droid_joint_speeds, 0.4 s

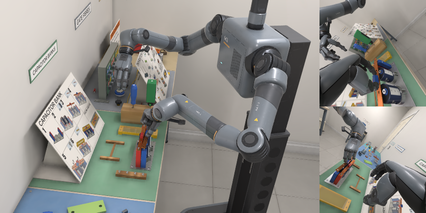R joints 14 50 -8 119 83 -71 -30, 527 -190 244, 9 19 -98, 42 88 21, 59, tips 17 9 124, 27 84 125, 6 84 125, -13 40 66. L joints 29 51 -53 123 63 -48 -39, 463 19 132, 29 -12 -95, 11 99 -9, 10, tips 16 -28 123, 25 -64 125, 6 -45 65, -13 -42 58. Torso joints 803. Base. Camera 799 1282 1056, -25 -82 -52, -97 25 6

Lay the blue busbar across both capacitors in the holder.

[0.00, 0.00, 0.00, 0.01, 0.00, 0.00, 0.00, 0.39, 0.000, 0.000, 0.000, 0.000, 0.000, 0.000, 0.000, 0.000, 0.000, 0.000, 0.000, 0.000, -0.05, 0.00, 0.00, 0.02, -0.09, 0.03, 0.06, 1.00, 0.000, 0.000, 0.000, 0.000, 0.000, 0.000, 0.000, 0.000, 0.000, 0.000, 0.000, 0.000, 0.000, 0.000, 0.000, 0.000]
